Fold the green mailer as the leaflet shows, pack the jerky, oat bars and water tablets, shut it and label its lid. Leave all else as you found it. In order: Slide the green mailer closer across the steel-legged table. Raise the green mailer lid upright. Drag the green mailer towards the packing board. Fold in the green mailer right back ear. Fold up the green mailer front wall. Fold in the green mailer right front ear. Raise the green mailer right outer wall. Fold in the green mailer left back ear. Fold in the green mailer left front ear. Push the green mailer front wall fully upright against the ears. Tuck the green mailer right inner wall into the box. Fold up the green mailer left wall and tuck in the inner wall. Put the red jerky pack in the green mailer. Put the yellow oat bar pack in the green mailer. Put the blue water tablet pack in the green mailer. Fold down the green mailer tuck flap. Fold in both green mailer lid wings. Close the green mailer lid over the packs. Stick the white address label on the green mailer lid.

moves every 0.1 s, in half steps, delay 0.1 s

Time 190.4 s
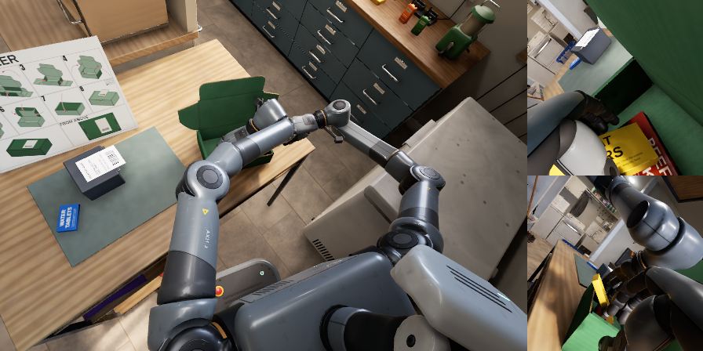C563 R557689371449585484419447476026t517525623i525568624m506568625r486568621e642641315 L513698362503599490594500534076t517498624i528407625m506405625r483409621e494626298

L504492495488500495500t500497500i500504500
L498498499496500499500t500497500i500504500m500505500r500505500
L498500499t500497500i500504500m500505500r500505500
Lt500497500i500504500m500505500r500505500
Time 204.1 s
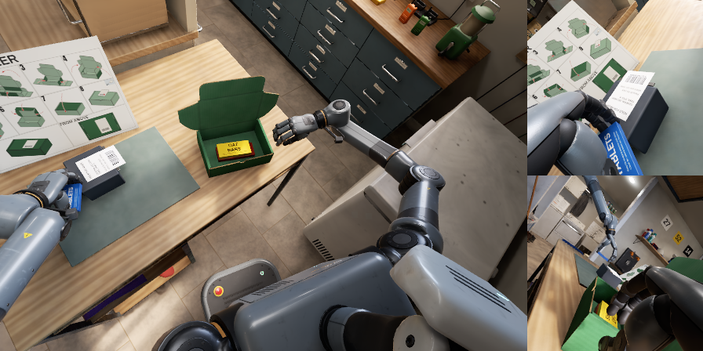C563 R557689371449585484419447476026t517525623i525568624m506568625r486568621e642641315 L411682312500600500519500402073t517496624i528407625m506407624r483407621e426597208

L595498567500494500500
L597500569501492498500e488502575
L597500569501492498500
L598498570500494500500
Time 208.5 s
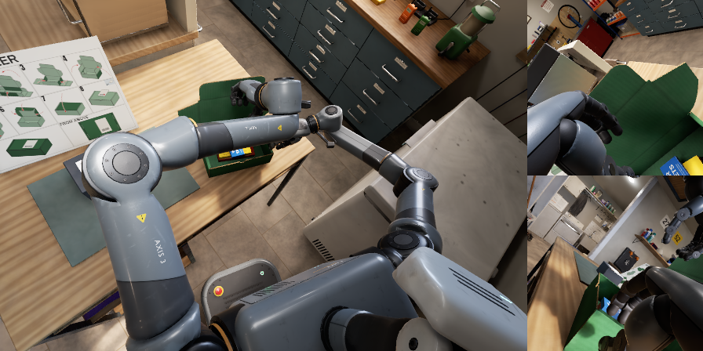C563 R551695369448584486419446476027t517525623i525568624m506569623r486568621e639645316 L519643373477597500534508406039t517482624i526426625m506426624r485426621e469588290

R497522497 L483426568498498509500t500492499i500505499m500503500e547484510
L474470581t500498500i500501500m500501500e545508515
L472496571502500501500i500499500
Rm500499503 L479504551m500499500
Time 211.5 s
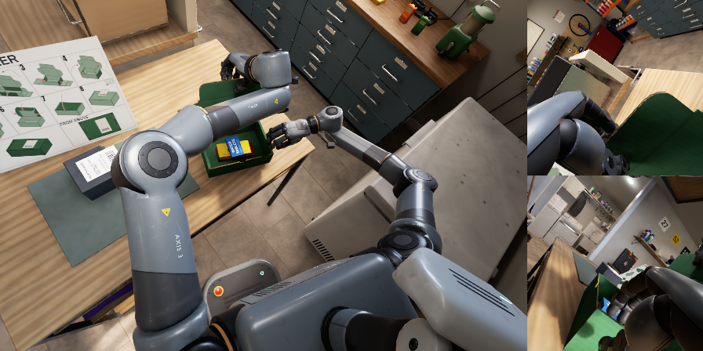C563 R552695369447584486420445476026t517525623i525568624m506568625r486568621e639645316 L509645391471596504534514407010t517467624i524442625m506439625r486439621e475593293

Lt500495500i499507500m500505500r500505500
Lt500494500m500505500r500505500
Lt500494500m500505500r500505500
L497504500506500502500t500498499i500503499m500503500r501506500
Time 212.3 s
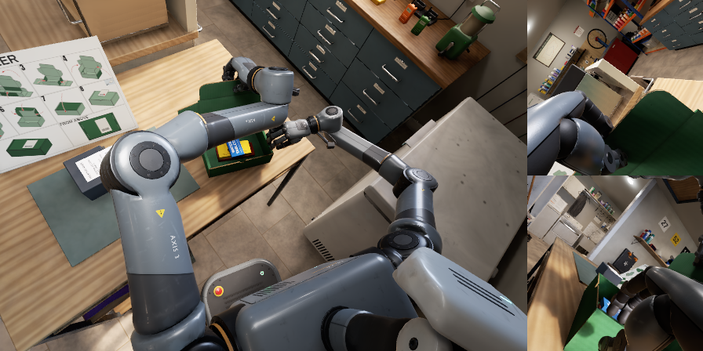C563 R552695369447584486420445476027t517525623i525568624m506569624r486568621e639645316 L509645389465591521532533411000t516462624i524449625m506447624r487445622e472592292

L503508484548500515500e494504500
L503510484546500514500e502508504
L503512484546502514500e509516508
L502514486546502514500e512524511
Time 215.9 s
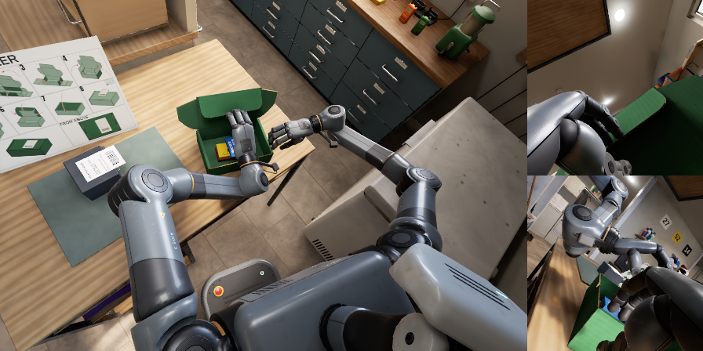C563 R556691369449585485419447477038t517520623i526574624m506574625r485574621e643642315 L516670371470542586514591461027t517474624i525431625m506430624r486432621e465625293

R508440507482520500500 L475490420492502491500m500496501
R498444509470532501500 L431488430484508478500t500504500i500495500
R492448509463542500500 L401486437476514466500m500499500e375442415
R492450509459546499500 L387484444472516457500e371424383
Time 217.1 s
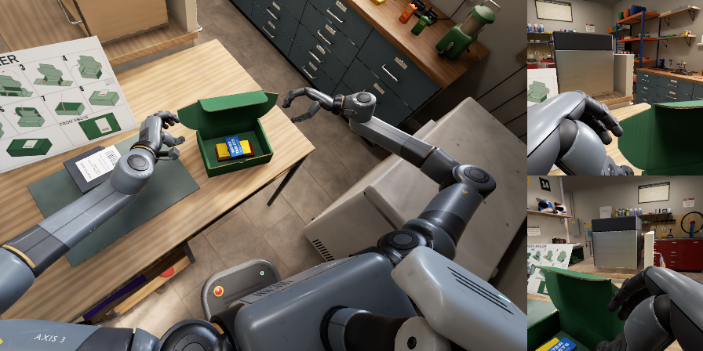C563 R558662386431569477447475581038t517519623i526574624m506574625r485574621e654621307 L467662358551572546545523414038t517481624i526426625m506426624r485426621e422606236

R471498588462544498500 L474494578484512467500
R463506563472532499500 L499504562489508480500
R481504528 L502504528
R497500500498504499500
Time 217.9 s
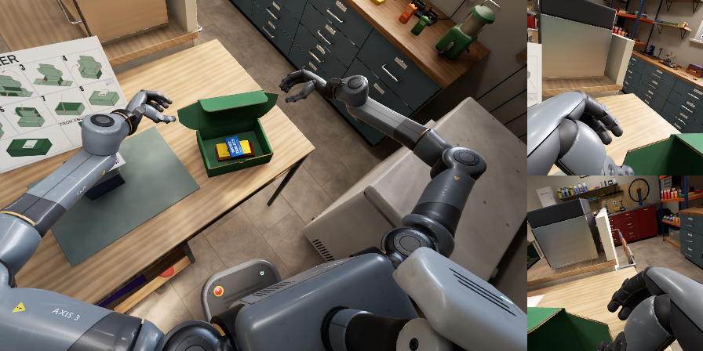C563 R554661402426564481473497596038t517519623i526574624m506574625r485574621e646617317 L462660371569564533540503409038t517481624i526426625m506426624r485426621e425607248

hold
L504496495
hold
hold
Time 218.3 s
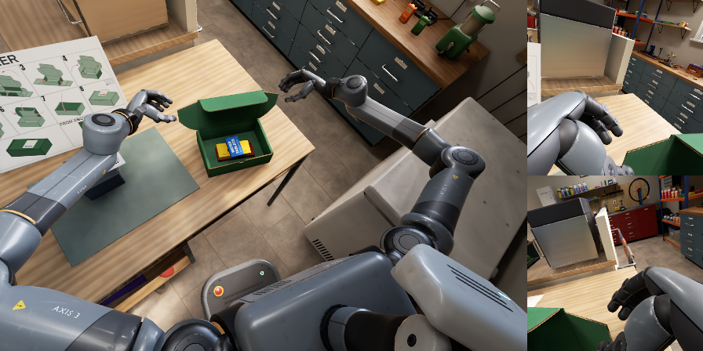C563 R554661402426564481473497596038t517519623i526574624m506574625r485574621e646617317 L462660371569564533540504409038t517481624i526426625m506426624r485426621e425607248

hold
R479518500496498499500 L518518513496502499500
R456536496491494498500e471508528 L539536526494506498500
R440550496490492496500e457502534 L551548536490510496500e524512561
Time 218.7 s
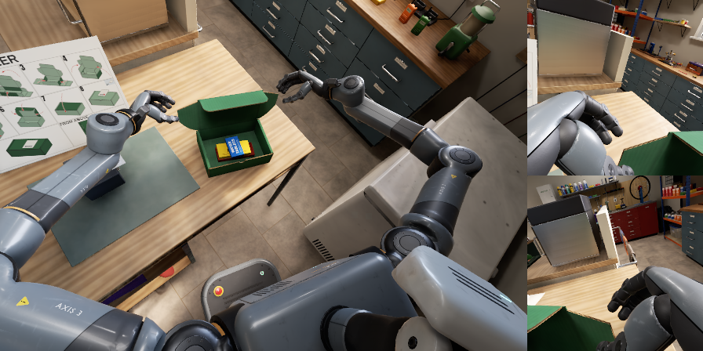C563 R550665402427564477471500596038t517519623i526574624m506574625r485574621e643618320 L466663373571564530538501408038t517481624i526426625m506426624r485426621e426609253

R438550499490492496500t500503500i500498500m500496499r500497500e453498536 L549552538490510496500t500497500i500504500m500502500r500502500e529510565
R462530498t500505500i500496500m500494499r500495500e469498523 L531530525t500494500i499506500m500505500r500504500e518506537
Rr500495500 L512512505497500500500r500504500e507508514
R501498496t500504500i500496500m500496500r500495500 Lt500495500i499506500m500505500r500504500e500500500
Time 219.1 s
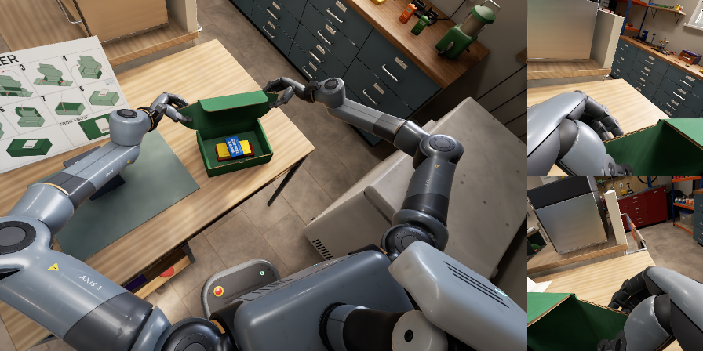C563 R541672402429564472467505594030t517523623i526571624m506569624r485570621e636618324 L473671379573564523534495406029t517476624i526431625m506430624r485429621e430610262

Rt500503500i500496500m500496500r500495500 L501498496500500500500t500496500i499506500m500505500r500504500
Rt500503500i500496500m500496500r500495500 L500500500t500496500i499506500m500505500r500504500
Rt500503500i500496500m500496500r500495500 Lt500496500i499506500m500505500r500504500
R500500500t500503500i500496500m500496500r500495500 Lt500496500i499506500m500505500r500504500
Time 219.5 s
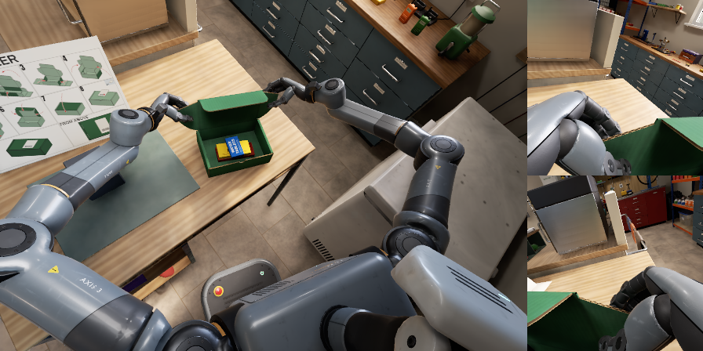C563 R541672401429564472467505594023t517526623i525567624m506565624r486565621e636618324 L474671378573564523534495406019t517472624i525437625m506435624r486433621e430610262

Rt500503500i500496500m500496500r500495500 Lt500496500i499507499m500505500r500504500
Rt500504500i500496500m500496500r500495500 Lt500496500i499507499m500505500r500504500
Rt500504500i500496500m500496500r500495500 Lt500495500i499506500m500505500r500504500
Rt500504500i500496500m500496500r500494500 Lt500495500i500504500m500505500r500504500
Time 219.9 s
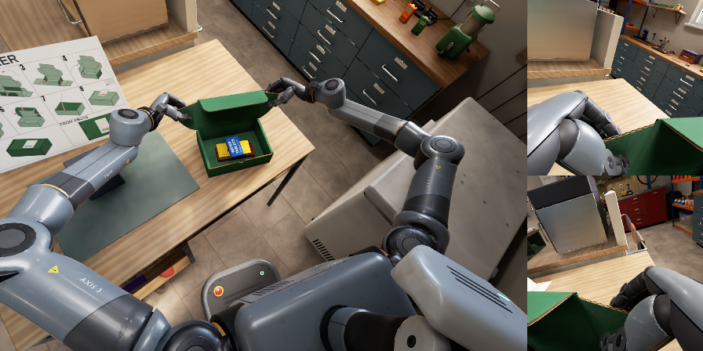C563 R541672401429564472467505594013t517531623i525561624m506560624r486558621e636618324 L474670378573564523534495406007t517467624i524446625m506442625r486439621e430610262

Rt500504500i500496500m500496500r501494500 Lt500501500i500503500m500505500r500504500
Rt500504500i500496500m500496500r500495500 Lt500502500m500505500r500504500
Rt500504500i500496500m500496500 Lt500493498i500504499m500501499r501506500
Rt500504500i500495500m500495500r500499499 Lt502480494i499510496m500503498r501509500
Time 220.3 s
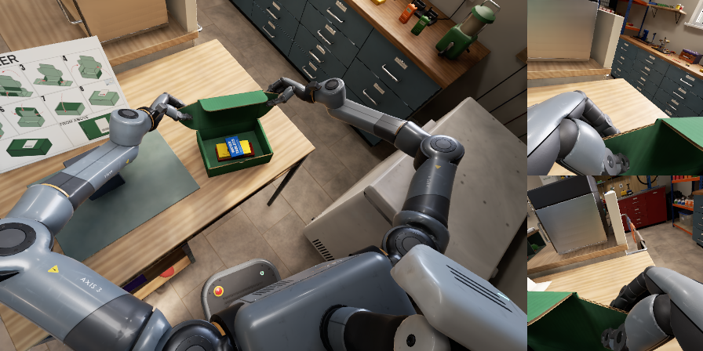C563 R541672401429564472467505594004t517535623i524557625m506555624r487553622e636618324 L473670378573564523534495406002t517467624i524449625m506447624r487444621e430610262

Rt500502500i500495500 Lt504470487i499515492m500505496
Rt500505498i500498499m500499499r500498499 Lt504469485i499518490m500507496r501507498
Rt502517493i499493496m500497497r500498499 Li498519491
Rt503527488i499487493m500493496r500497499 Lt504471486r501507497
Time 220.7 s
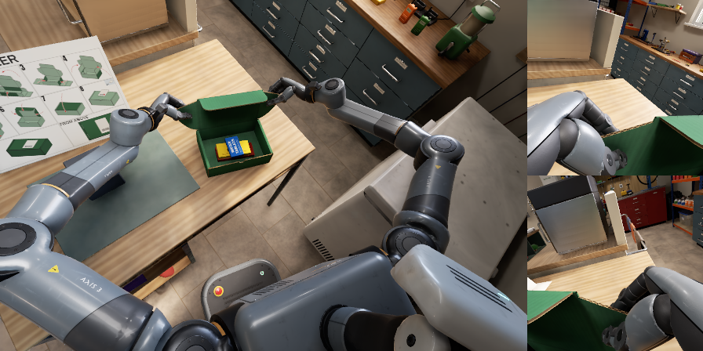C563 R541672401429564472467505594000t517537623i524553624m506553624r487552621e636618324 L474671378573564523534496406000t516462623i524449624m506448623r487448622e430610262

R501500498500502500500t504529486i499485492m500492495r500496498 L498500499500498500500i498520490r500506497
R501498496500516500500t504527487i499485493 L502498494500484500500
R502498491500532497500t504527487m500491496e517462486 L504498490499466502500
R502498486500544497500e516444485 L508500485499452502500e485506474
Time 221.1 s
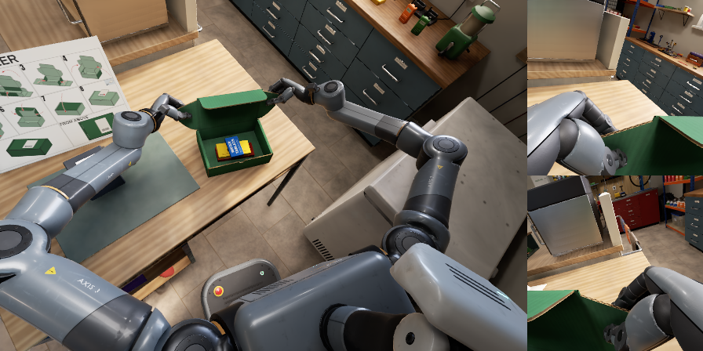C563 R541672401427564478475505597000t517539622i524553623m506553623r487552621e637617324 L474670378571564530542496409000t516462623i524449625m506448623r487449621e429610261

R502498483501554498500e509444487 L512500484499444502500e486534480
R501500480500554497500e506460490 L513502482497446503500e492546488
R499500480498550499500e501482496 L513502485497450503500e502546504
R499502480498546499500e499502502 L516502488499452502500e507542517
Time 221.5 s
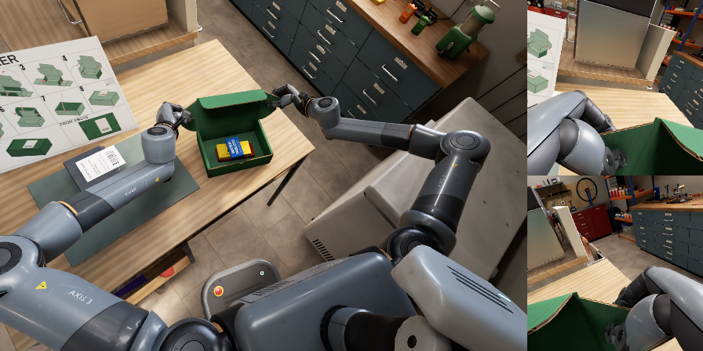C563 R542671398425566511517504598000t516539622i524552623m506553624r487554621e640606321 L475670375550566556577496436000t516462623i524450624m506448623r487447622e427617257

R496502480500546497500e493516508 L518502489499454502500e516546527
R493502481500546497500e487528515 L519502490499454502500e522558533
R490502481498546499500e480538520 L521502491499454502500e531568538
R486502480498542499500e473544522 L524502494499458502500e540572540
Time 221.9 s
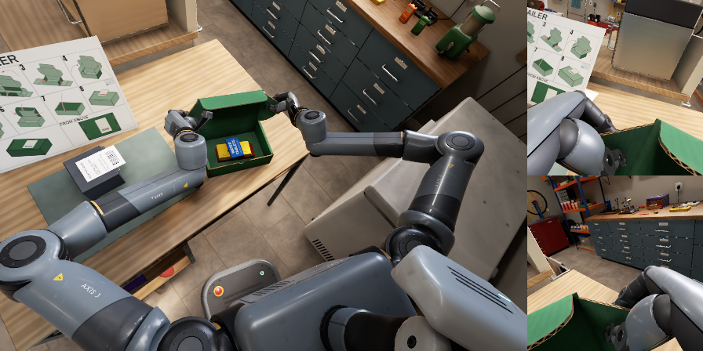C563 R541671395435567535550502587000t516539622i524552623m506553624r487554621e638611323 L478670373527567569594498466000t516462623i524450624m506448623r487447622e432629263

R483502480500536500500t504521491i499490495m500493496r500495498e469548523 L525502495500462500500t504478491i499514493m500505498r500506497e544568538
R483502483499526502500t501507498i500496499m500497499r500498499e473540519 L524502500500474500500t501492498i500505498m500502499r500502499e539550531
R484502488499514502500t500499500i500500499m500501500r500501500e480528511 L520502501500486500500t500501500i500500499m500499500r500499500e528532522
R484502491t499498500i500501500r500503501e486522507 L519502503t500502500i500500499r500498501e519526511
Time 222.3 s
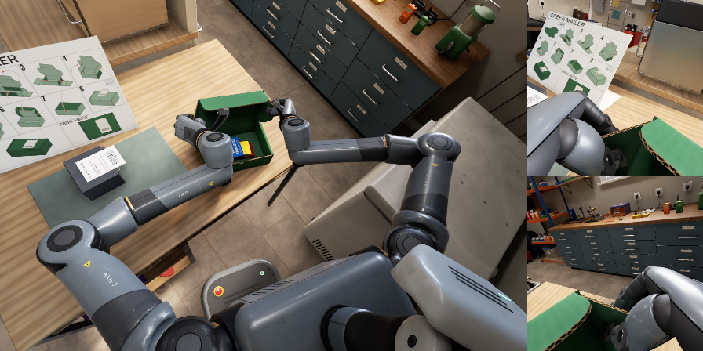C563 R540671392444568547566502575000t517539623i524554624m506553624r487552620e634618326 L481670372512567573599498485000t516462623i524448625m506447623r487447621e438638268

R482502493t499500500i500498499r500502501e490520505 L519502506t499500500r500499500e516522509
R481500491499500502500t500499500i500498500r500502500e492520503 L519502506t500501500i500502500m500499500r500499500e515520508
R484500491t500497500i500500499m500503500r500504500e493518502 L516502503t500503500i500500499m500496500r500496500e514520505
R488500489t500489500i501507499m500511500r499508499e497516500 L516500500t500510500i501490499m500489501r499492499e511518502
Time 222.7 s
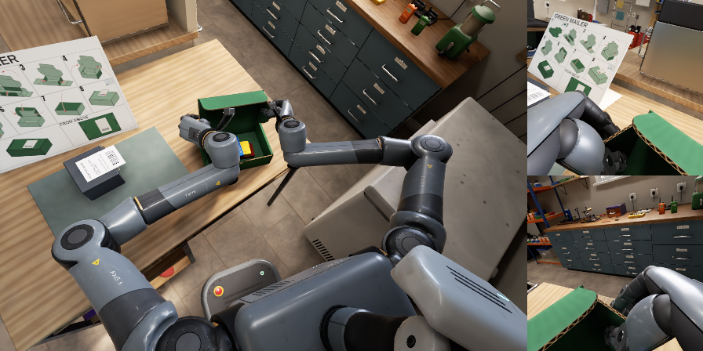C563 R538671390445568549568502574004t516537623i525559625m506555624r487556621e632622327 L484670372511567573599498487004t516464623i524443626m506445623r487445621e441644269

R491500489i501508499m500512500r499509500e501516498 L515500498t501509500i501488498r499492499e510518501
R491500486t500493501i501507499m500508500r499508500e498518499 L517498496t501506500i501489498r499491500e511522499
R488498484i500503499e497518500 L518498495m500497500e513518501
R481498486e489518504 L523498498m500499500
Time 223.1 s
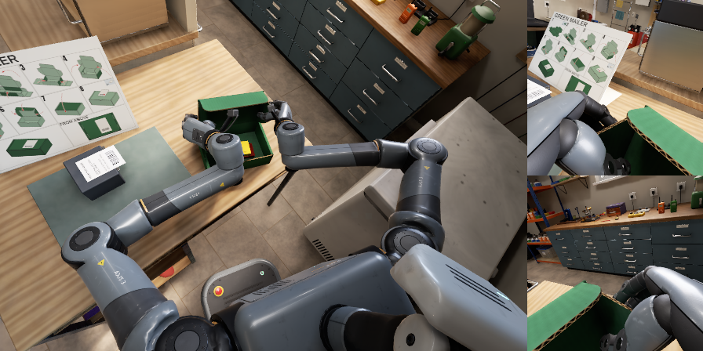C563 R537671387445568548567502574026t516527623i526570624m506567625r486566621e632626326 L486670371511567573599498486025t517472623i526429624m506433625r486435621e443648269

R475498489i500498500e485522505 L524498505i500501500
R481498494i500495500e490522502 L518500507
R492498501i499493500m500498500e500518497 L507498504i499506500
R508498507i499491499m500499500e511516491 L490498499i499508500m500502500
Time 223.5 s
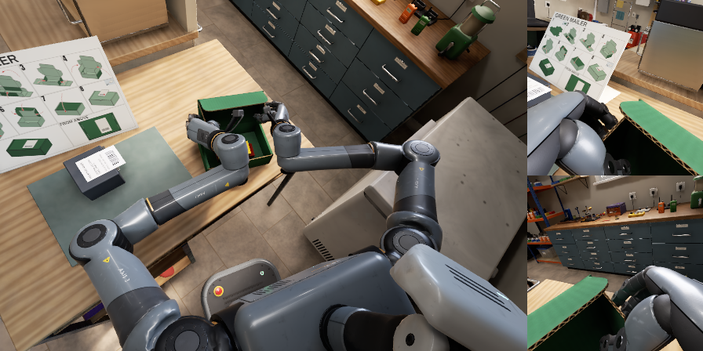C563 R534671386445568548568503574026t516527624i526573625m506566625r486566621e631630327 L489670371511567573599498487027t517473623i526426624m506433625r486434621e445648271

R521498516i499490499e522516484 L474500499i499509500
R526500528i499491499e520520483 L464500505i499509500
R525500535t501497500i500497499m500504500r500504500e516520485 L458500511500500500500t500505501i500501500m500495500r500495500
R531494522t501491500i501507500m500509500r499509500 L460496494t500510501i501492500m500489500r499489500
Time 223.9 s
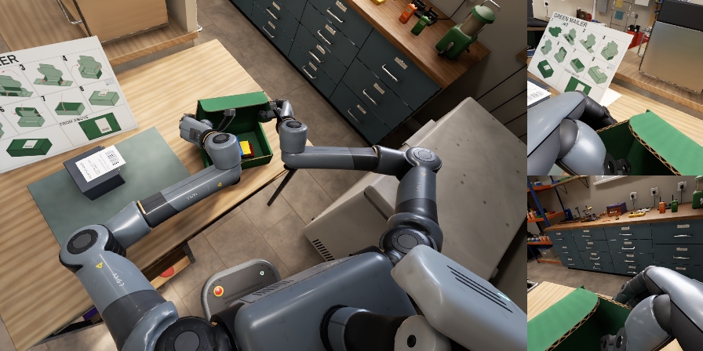C563 R539671391444568548567503574022t516527624i525563624m506567625r486567621e634633323 L481670372511567573599498486023t517474623i525435624m506433625r486433621e441647267

R540488497t500486500i502516500m500514500r499512500 L471488469t500515500i502483500m500484499r499485500
R551480475503498500500t500486500i502517501m500514500r499513500 L477480448500502500500t500513500i501485500m500488500r499488500
R560478470504494498500t500491500m500509500 L473478439502506501500
R563484483508474497500 L464484447505526507500
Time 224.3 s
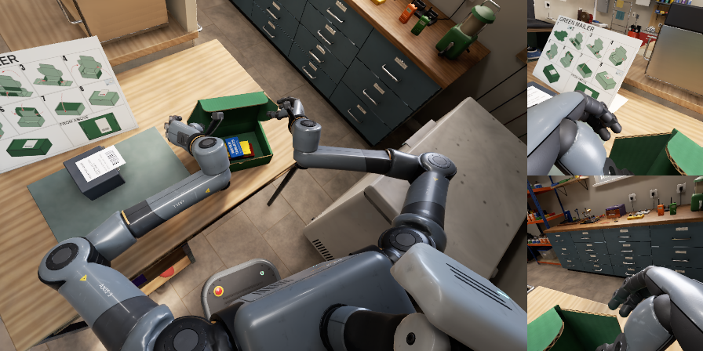C563 R550667388443567548565501576053t517512624i527581625m506582625r484581621e645628317 L475666362513567573599498484054t517489624i527418625m506418625r484418621e434645258

R558494500515454495500 L455494463508546512500t500501500e436450394
R546496514518444495500 L455498482510558516500e446438395
R533496520518440492500 L460496494510560516500e464442410
R520494526518438492500 L469494505510560516500e479450436
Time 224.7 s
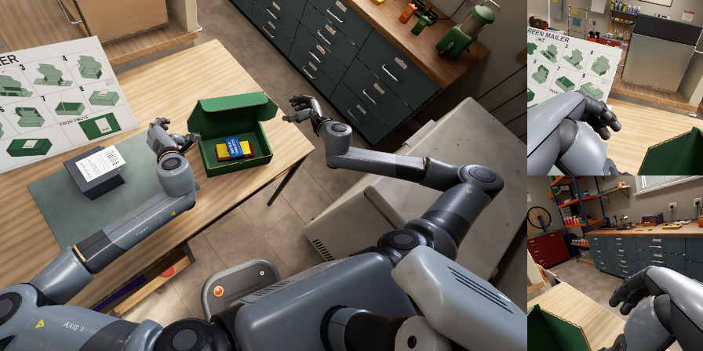C563 R560666390431566531531489594056t517511624i527582625m506583625r484583621e657616304 L467665357533565568585511448056t517490624i527417624m506417625r484417621e423634236

R509496526519438493500e510520485 L477494514511562518500e487460457
R499496523518440495500e503548497 L489492519511560518500e496482483
R490496518518442495500 L499494523511560518500e497482503
R477496520520440496500 L505496531512560516500e501480530
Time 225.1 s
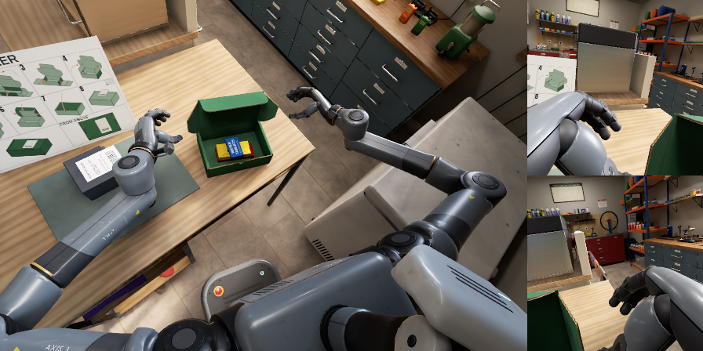C563 R559665393426567506485475596056t517510624i527582625m506583625r484583621e657623303 L465664360552567553550526417056t517490624i527417624m506417625r484417621e421628231

R468500525518440495500 L510500540511560515500
R459504528518440495500 L512504550510560516500
R457508531518442495500 L512506553510558516500
R461508527517450493500 L512506547508550515500
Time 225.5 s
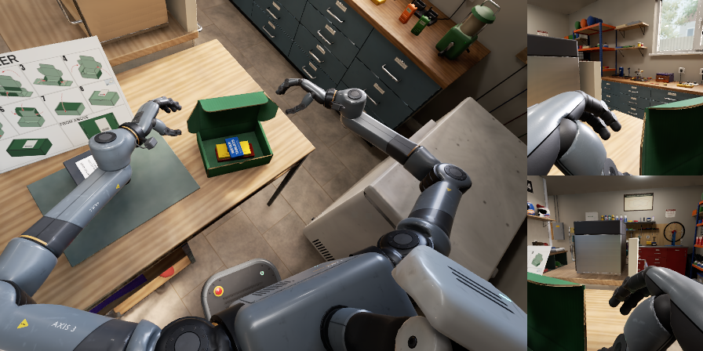C563 R552666398432571483444464575056t517510624i527582625m506583625r484583621e645632316 L468665369563571531506536407056t517490624i527417624m506417625r484417621e424623247

R466504521514460493500 L510504538507542514500
R481500510508476497500 L506500521503524508500
L503498505502508501500
hold
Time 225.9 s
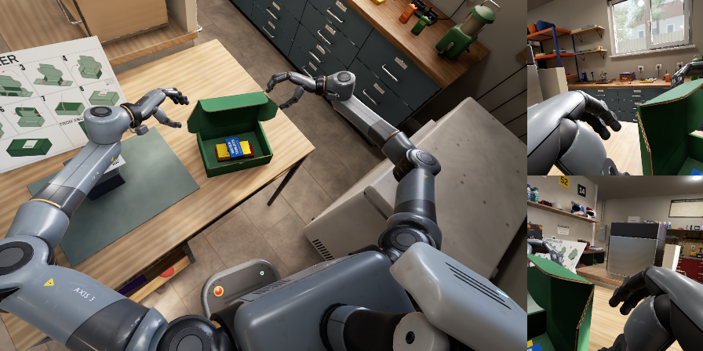C563 R547667401438574474429462560056t517510624i527582625m506583625r484583621e634634323 L469666374564574520484538409056t517490624i527417624m506417625r484417621e428622257

hold
hold
hold
L498500499
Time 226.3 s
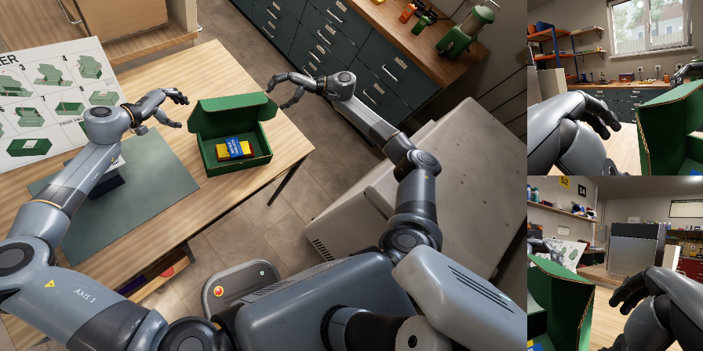C563 R547667401438574475430462560056t517510624i527582625m506583625r484583621e634634323 L469666374564574521485539409056t517490624i527417624m506417625r484417621e428622257

R500500500
hold
hold
hold
R490504496496502499500t500499500i500502500m500502500r500502500 L508504507497502500500t500501500i500498500m500498500r500498500
